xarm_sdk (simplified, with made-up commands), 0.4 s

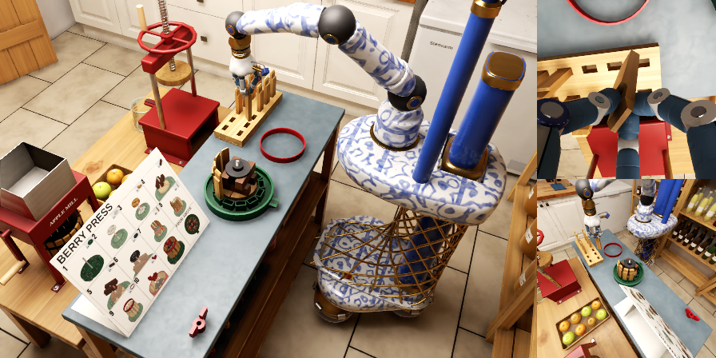R 561 78 229, -5 -8 -100, 65 75 -9, 6, tips 0 -14 147, 9 6 144, -7 6 145. Base. Camera -34 1184 1164, 28 -61 -74, -90 -43 1
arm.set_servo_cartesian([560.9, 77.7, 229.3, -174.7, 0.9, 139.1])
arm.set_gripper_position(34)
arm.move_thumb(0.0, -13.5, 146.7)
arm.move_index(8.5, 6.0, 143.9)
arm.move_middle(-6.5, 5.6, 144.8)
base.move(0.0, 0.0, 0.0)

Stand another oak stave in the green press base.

arm.set_servo_cartesian([530.7, 185.8, 206.1, -174.2, 0.8, 184.9])
arm.set_gripper_position(0)
arm.move_thumb(0.0, -3.1, 141.5)
arm.move_index(7.5, 0.0, 142.9)
arm.move_middle(-4.5, -3.4, 141.8)
base.move(0.0, -0.2, 0.0)
